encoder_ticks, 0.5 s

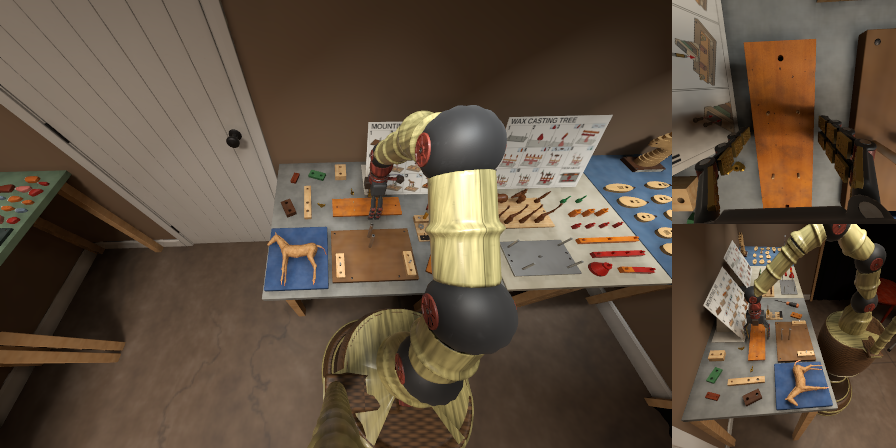R joints -4 19 29 91 0 41 -89, 608 37 28, 1 0 -100, -100 -4 -1, 106. Torso joints 175. Base. Head 0 58. Camera 46 192 802, 52 0 -85, 0 -100 0
2007,2262,2375,3079,2050,2517,1039,106,175,0,0,2048,2046,2713

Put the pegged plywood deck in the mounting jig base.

2007,2263,2374,3078,2049,2518,1039,80,175,0,0,2048,2046,2713
